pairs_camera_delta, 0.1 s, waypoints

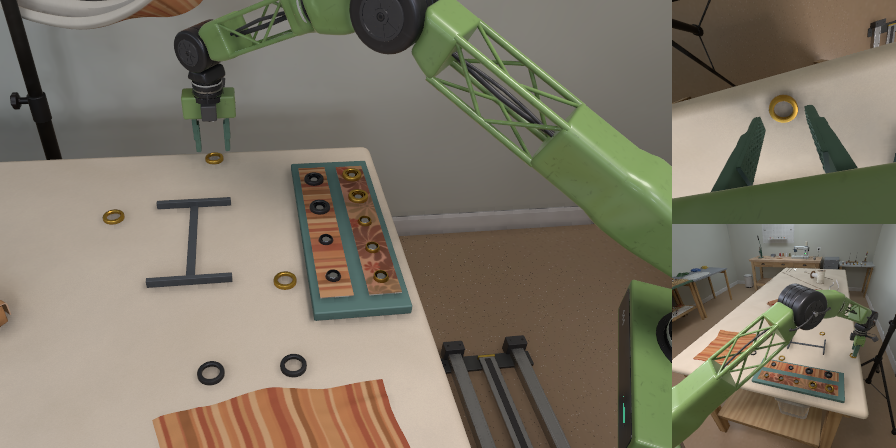R -279 -173 1406, -4 78 62, 99 -5 13, 52. Base. Camera 784, 4 -78 -62

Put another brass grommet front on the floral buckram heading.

position x=+0 y=+8 z=+6 rotation rx=-0.1 ry=+0.1 rz=+0.2 | base forward=+0 left=+0 turn_left=+0.0
